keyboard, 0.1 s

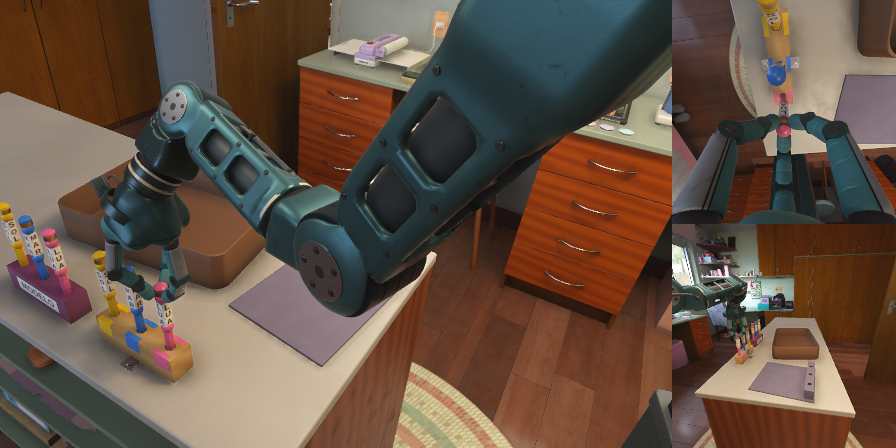R -207 450 492, 1 100 0, 92 -1 40, 12, tips 0 -14 152, 12 7 152, -13 8 152. Base. Camera 614, 3 56 83, 100 -6 0

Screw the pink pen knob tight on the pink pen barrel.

> f1 e12 x12
